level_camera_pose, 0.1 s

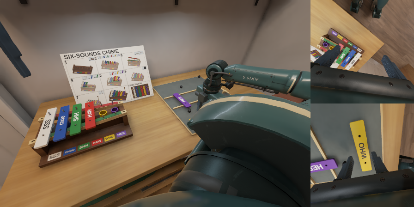R 229 390 430, 0 100 0, 45 -1 -89, 47. L -240 71 130, 0 100 0, -67 0 -75, 110. Base. Head -48 38. Camera 440, 0 62 78, 100 0 0
R557598358500600500545499411047 L440518283500600500433500425110 B500500500 E500500

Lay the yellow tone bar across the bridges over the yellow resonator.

R559601358501600500543500410047 E501500
